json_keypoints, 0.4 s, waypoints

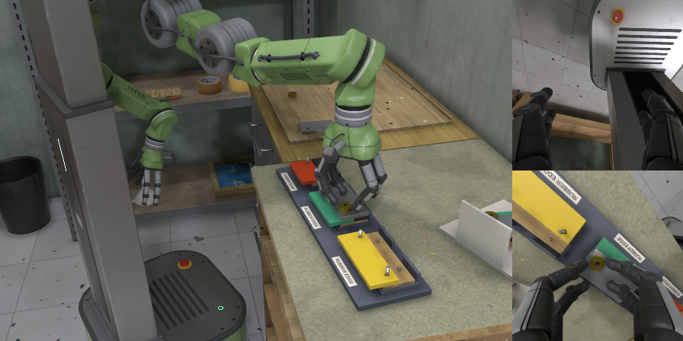R 175 -657 928, 0 0 -100, -42 91 0, 26, tips 18 -21 146, 18 21 146, -18 21 146, -18 -21 146. L 59 189 552, -42 0 -91, 0 -100 0, 126, tips 18 74 147, 18 -74 147, -18 -74 147, -18 74 147. Base. Camera -379 -1274 1465, 44 74 -50, 84 -53 -5
{"right": {"points": [175.3, -656.5, 1047.6, 185.1, -677.7, 927.6, 165.7, -635.5, 927.6], "thumb": [18.3, -21.1, 146.4], "index": [18.4, 21.3, 146.1], "middle": [-18.4, 21.1, 146.3], "ring": [-18.4, -20.9, 146.3]}, "left": {"points": [109.1, 188.5, 661.0, 58.5, 115.7, 552.0, 58.6, 261.8, 552.3], "thumb": [18.4, 74.0, 146.6], "index": [18.4, -74.1, 146.5], "middle": [-18.4, -74.1, 146.5], "ring": [-18.4, 74.1, 146.5]}, "base": [0.0, 0.0, 0.000]}

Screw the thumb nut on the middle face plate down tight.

{"right": {"points": [162.6, -646.6, 1046.7, 185.9, -651.8, 926.8, 140.6, -642.3, 926.6], "thumb": [18.2, -21.6, 146.5], "index": [18.4, 21.8, 146.1], "middle": [-18.4, 21.4, 146.3], "ring": [-18.4, -21.1, 145.9]}, "base": [-0.1, -0.1, 0.000]}
